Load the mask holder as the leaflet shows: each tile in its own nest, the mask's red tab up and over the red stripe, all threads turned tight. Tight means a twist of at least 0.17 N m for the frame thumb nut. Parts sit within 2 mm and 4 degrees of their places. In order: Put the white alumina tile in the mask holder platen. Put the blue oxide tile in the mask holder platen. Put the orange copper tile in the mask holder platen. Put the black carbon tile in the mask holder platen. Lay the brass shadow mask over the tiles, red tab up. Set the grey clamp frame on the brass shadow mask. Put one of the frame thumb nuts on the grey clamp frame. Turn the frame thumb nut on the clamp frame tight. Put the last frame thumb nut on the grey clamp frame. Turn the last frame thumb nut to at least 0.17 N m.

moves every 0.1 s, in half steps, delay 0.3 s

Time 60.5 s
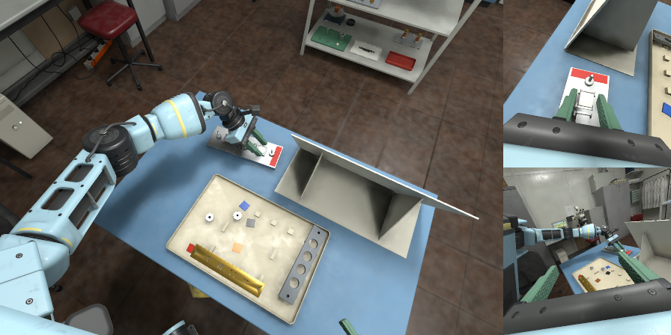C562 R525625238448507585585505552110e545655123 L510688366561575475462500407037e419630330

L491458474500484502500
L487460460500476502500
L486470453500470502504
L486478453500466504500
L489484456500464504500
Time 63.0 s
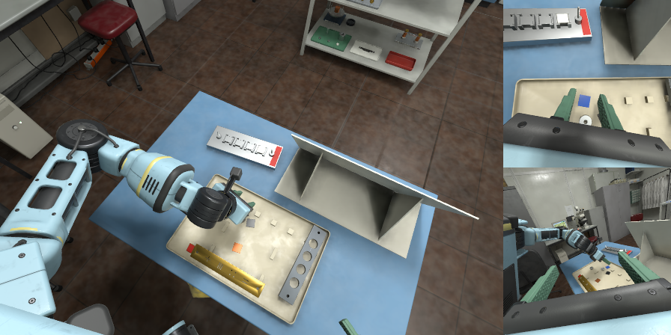C562 R525625238448507585585505552110e545656123 L496686321538583542573501432041e406628330

hold
L500508500
L500518502
L500526502
L500530502
L500526500
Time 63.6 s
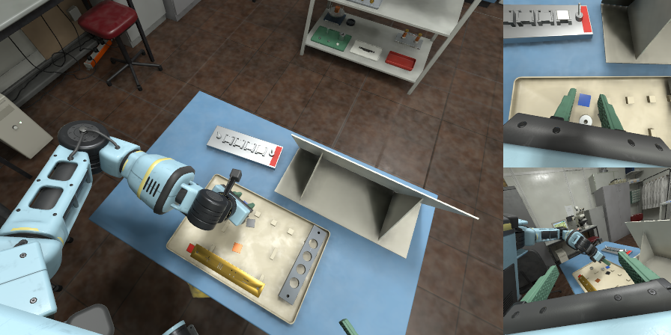C562 R525625238448507585585505552110e545656123 L496688321537583542573501432041e406629330

L500518500
hold
L500502500
L500502500500498500460
hold
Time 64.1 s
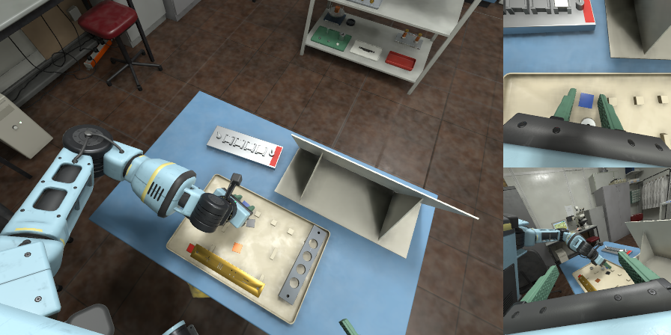C562 R525625238448507585585505552110e545656123 L496694321538583542573501432041e406631329

hold
hold
hold
hold
L500494500
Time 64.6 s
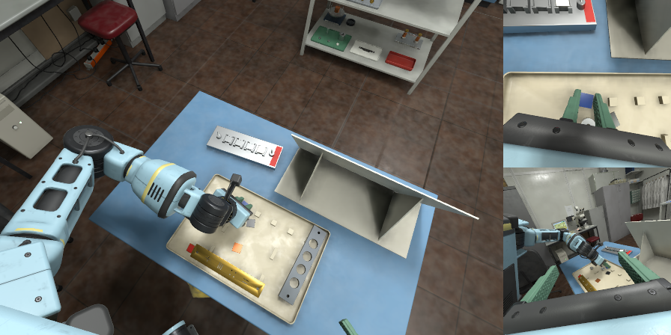C562 R525625238448507585585505552110e545656123 L496694321537583542574501433024e406631329

L500482502500502500500
L502460510500506500500e492474506
L503444518500510500500e484462507
L505436532500518500500
L505440544500526500500
L504454548500532500500
L504470546500534498500
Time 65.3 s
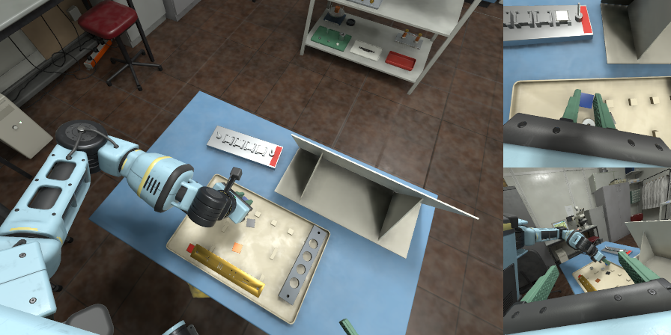C562 R525624238448507585585504552110e545655123 L496685324540583540570501429024e402624331

L505482544498536498500
L505486544500536500500
L505492544500536500500
L505498542500536500500
L505498542500536498500
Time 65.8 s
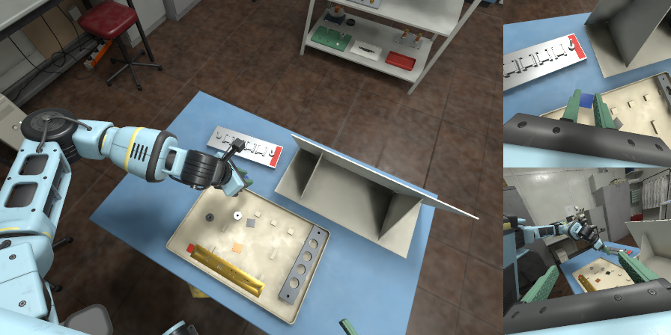C562 R525625238448507585585505552110e545655123 L497675336549583525545500411024e393617330

L503498542500538498500
L503498542502538500500
L505500540502536500500
L505504540500536500500
L505506542500538500500
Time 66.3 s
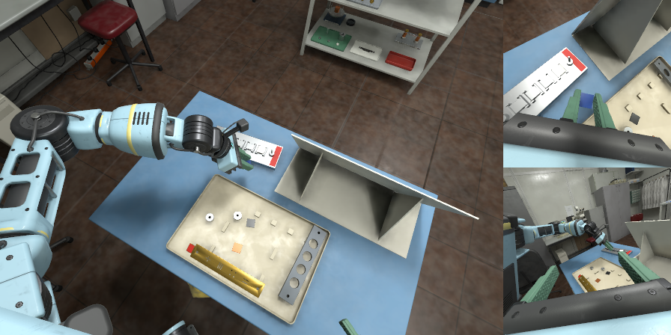C562 R525625238448507585585505552110e545655123 L498675348555583506512500401024e393616331

L504510546502536500500e544508507
L504516548502534500500
L504524548502530500500
L504534546502524500500
L503534538502514500500
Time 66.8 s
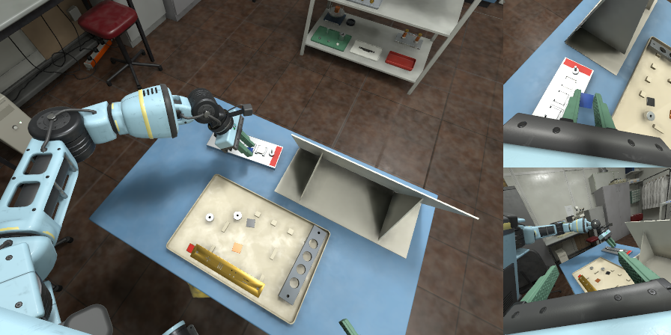C562 R525625238448507585585505552110e545655123 L500676360554583488478500402024e403619332

L501528526500508500500
L500520512
L500510504
L500504502
hold
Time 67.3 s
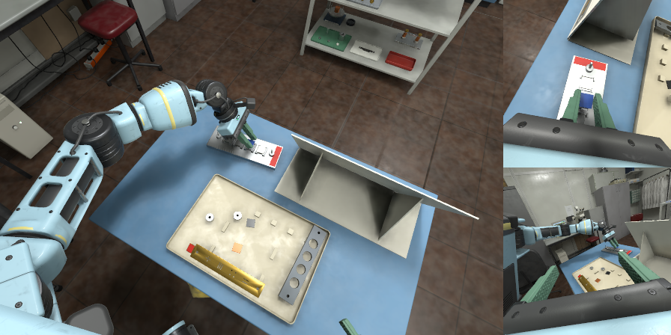C562 R525625238448507585585505552110e545655123 L501684370551583478462499407024e415624331

hold
hold
L500504500
L498510500
L498516500
L500518502
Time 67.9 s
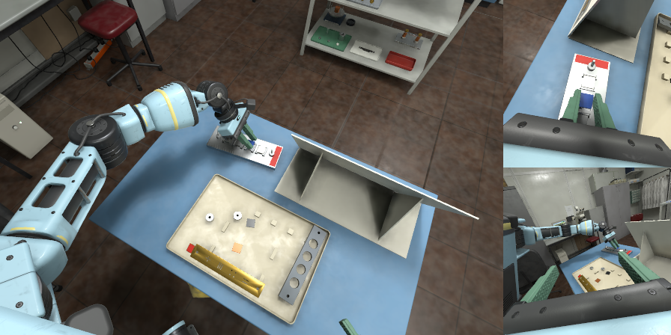C562 R525625238448507585585505552110e545655123 L501685370551583479462500407024e415624331

L500514502
L500508500
hold
hold
L498506500500500502513
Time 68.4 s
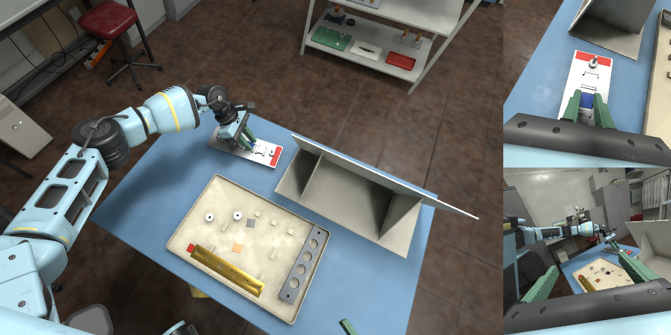C562 R525625238448507585585505552110e545655123 L501688370551583479462500407024e416626331

hold
L500502500
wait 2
L500490500
L500480498
L503466484500500498500
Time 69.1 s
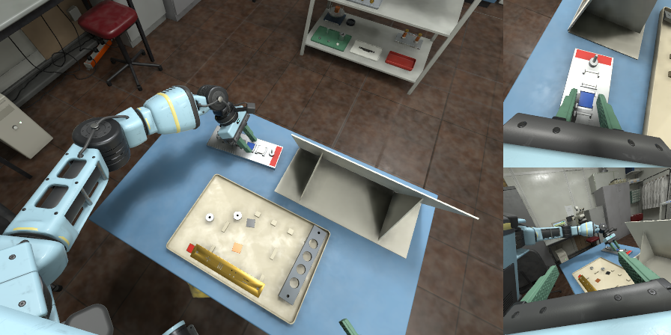C562 R525625238448507585585505552110e545655123 L500689370551584479462499407037e416626331

L507458466500500498504
L510458440498500496500
L511464416498498494500
L509472400498498494500
L510476392496498492500
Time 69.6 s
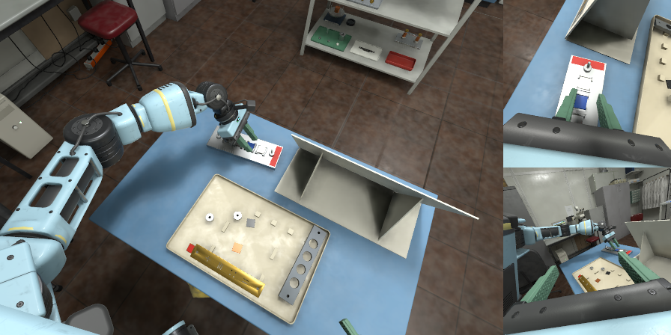C562 R525625238448507585585505552110e545655123 L502681365552583479463500407041e409622332

L506486390494498492500
L500492390496498492500
L494496390496498490500
L490498390496498490500e468484495
L482504389494498490500e468490493
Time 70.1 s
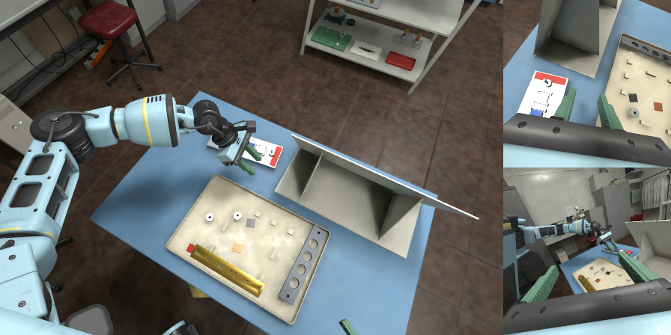C562 R525625238447507585585505552110e545655123 L503675337558579479465500406041e396619331

L476508393496498490500e470498491
L469518397496498494500e474498493
L469524403496500494500e482506493
L471532413498500496500e488512496
L474538427498500498500
